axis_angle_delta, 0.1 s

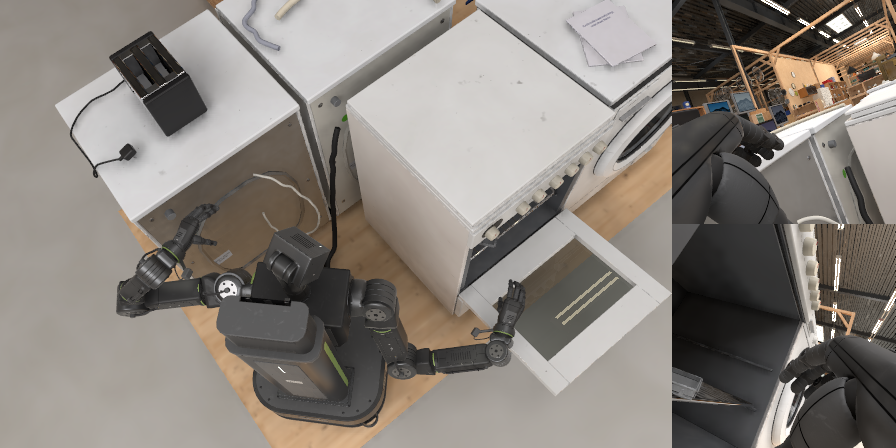R 209 -586 425, 86 0 -51, 48 -34 81, 64, tips 13 1 105, 18 78 105, 3 78 105, -11 78 102, -23 80 90. L 178 237 835, 53 -51 -68, -76 6 -64, 81, tips 13 10 103, 18 -89 104, 3 -90 105, -11 -90 102, -24 -88 86. Camera -406 -348 2170, 41 17 -89, 14 -98 -12

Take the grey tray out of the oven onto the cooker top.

right position: 2.3 1.0 -0.1; rotation: -0.47 0.56 0.69 11.7; gripper: 6.4; thumb: 0.0 0.0 0.0; index: 0.0 0.0 0.0; middle: 0.0 0.0 0.0; ring: 0.0 0.0 0.0; little: 0.0 0.0 0.0
left position: 0.0 0.0 0.0
